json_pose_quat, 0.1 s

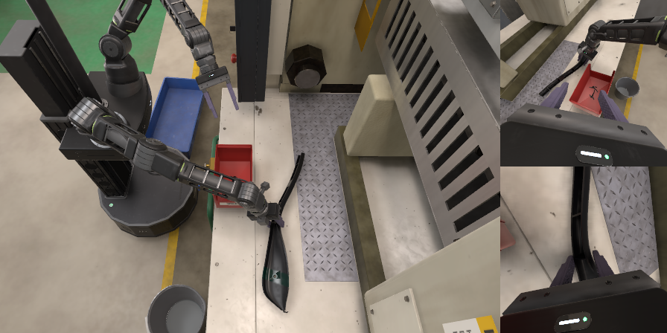R 735 -492 803, 42 -2 -91, 90 -13 41, 42. L 547 -178 1098, 36 -62 -70, -93 -25 -25, 70. Camera 627 -937 1937, 1 53 -85, 100 0 1
{"right": {"position": [0.735, -0.492, 0.803], "rotation": [0.147, 0.736, 0.643, 0.153], "gripper": 0.042}, "left": {"position": [0.547, -0.178, 1.098], "rotation": [0.131, 0.702, -0.596, 0.366], "gripper": 0.070}}

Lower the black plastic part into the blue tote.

{"right": {"position": [0.733, -0.492, 0.815], "rotation": [0.150, 0.735, 0.644, 0.151], "gripper": 0.033}}
